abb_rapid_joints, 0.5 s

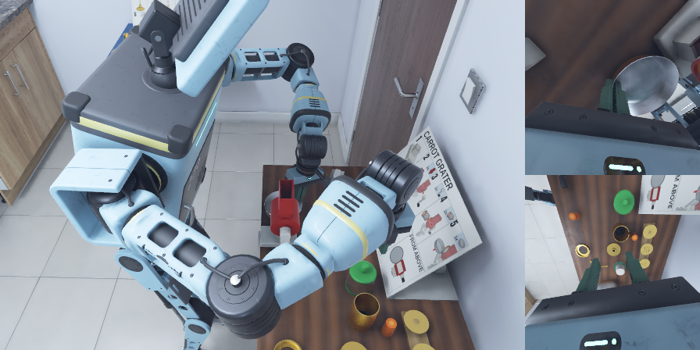R joints 112 36 -82 87 -85 102 -57, 520 -202 1132, 1 0 -100, 94 34 1, 45. L joints 93 43 -108 116 -100 66 23, 348 157 855, -13 -12 -98, -77 -61 18, 3. Torso joints 489. Base. Camera 385 -692 1798, -13 70 -70, 98 18 0
T_ROB_R: MoveAbsJ [112.1,35.8,-82.5,87.4,-84.5,101.9,-57.5], vmax, fine, tool0;
T_ROB_R: g_MoveTo 45.3;
T_ROB_L: MoveAbsJ [93.1,42.5,-107.9,115.5,-99.9,66.3,22.6], vmax, fine, tool0;
T_ROB_L: g_MoveTo 2.9;
Set_torso [488.5];
Set_base [0.0,0.0,0.0];

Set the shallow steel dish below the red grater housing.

T_ROB_L: MoveAbsJ [91.6,41.6,-108.3,113.9,-101.1,65.4,22.3], vmax, fine, tool0;
T_ROB_L: g_MoveTo 25.9;
Set_base [0.1,0.0,0.0];
